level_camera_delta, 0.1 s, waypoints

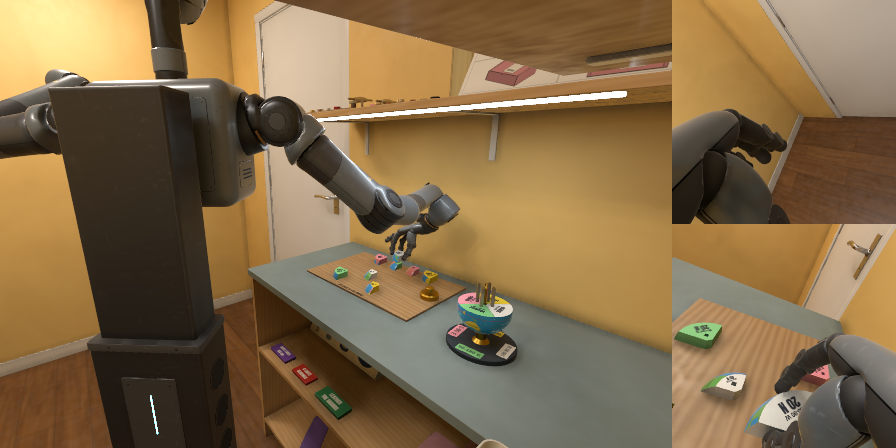R 220 394 1085, -28 96 -7, -47 -7 88, 71, tips 17 30 123, 27 81 125, 6 153 101, -16 84 120. L -756 32 1134, 1 100 0, -6 0 -100, 96, tips 17 13 122, 29 -106 123, 6 -107 125, -18 -107 121. Base. Camera 495, 0 25 97, 100 1 0

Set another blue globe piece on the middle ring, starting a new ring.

R500466500500500500485t502510497i499490499m500500500r500499500 L500500500500500499500 B500500500
